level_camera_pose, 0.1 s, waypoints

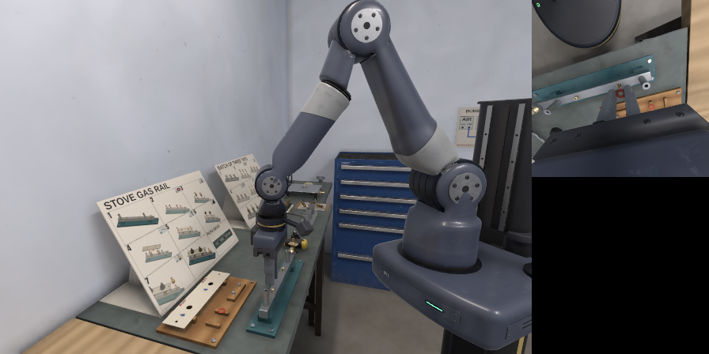R 7 351 563, -1 100 0, -32 -1 -95, 17. Base. Camera 438, 0 20 98, 100 2 0
R502588391499600500468499405017 B500500500

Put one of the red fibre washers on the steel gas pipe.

R503591391500600500468500405014
